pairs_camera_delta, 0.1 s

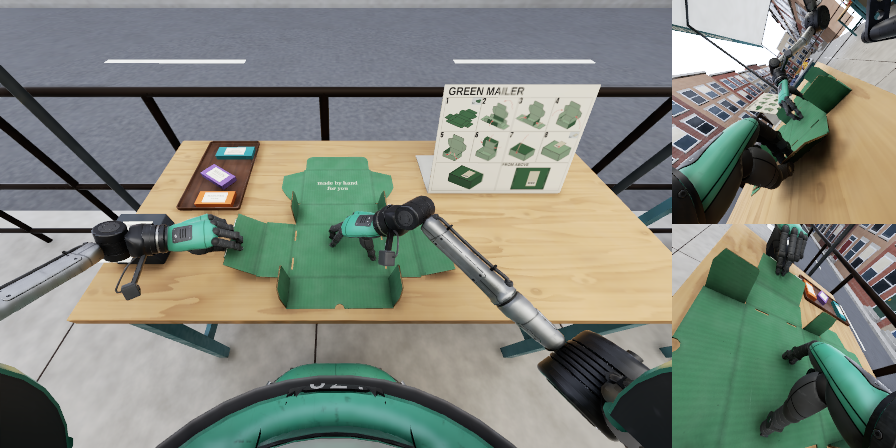R 44 65 622, -2 58 82, -91 -35 22, 96, tips 15 -10 124, 24 102 126, 7 101 125, -10 40 66, -21 39 59. L -246 53 582, 47 22 85, -85 35 39, 1, tips 15 -37 124, 23 -54 125, 6 -53 125, -10 -40 65, -21 -39 59. Base. Head 0 49. Camera 552, 0 -60 -80

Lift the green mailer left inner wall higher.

R: position x=+1 y=+8 z=+8 rotation rx=-1.1 ry=+0.7 rz=-0.6 grip=-2 thumb thumb_x=+0 thumb_y=+6 thumb_z=+1 index index_x=+0 index_y=+1 index_z=+0 middle middle_x=+0 middle_y=+4 middle_z=+1 ring ring_x=-1 ring_y=+0 ring_z=+0 little little_x=+0 little_y=+0 little_z=+0 | L: position x=+14 y=-17 z=-21 rotation rx=-0.2 ry=-4.7 rz=+3.5 grip=-1 thumb thumb_x=+1 thumb_y=-8 thumb_z=-3 index index_x=-1 index_y=+5 index_z=-3 middle middle_x=+0 middle_y=+4 middle_z=-3 ring ring_x=+0 ring_y=+0 ring_z=-3 little little_x=+1 little_y=-1 little_z=-2 | base forward=+0 left=+0 turn_left=+0.0
